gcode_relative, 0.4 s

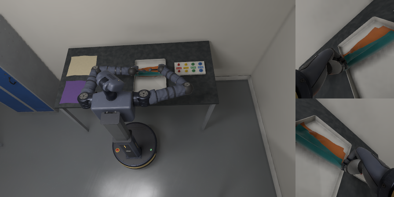R 491 -347 115, 0 0 -100, 100 -1 0, 0, tips 13 39 125, 17 51 125, 7 45 63, -10 43 56, -22 42 51. L 487 -121 114, 0 0 -100, -100 2 0, 0, tips 16 -49 124, 17 -62 125, 7 -45 62, -10 -43 56, -22 -42 51. Base. Camera -626 -380 1734, 46 9 -88, 1 -100 -9

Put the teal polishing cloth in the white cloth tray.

T1 G91 G1 X-19.7 Y-0.3 Z-15.3
T2 G91 G1 X-19.9 Y-0.6 Z-15.8
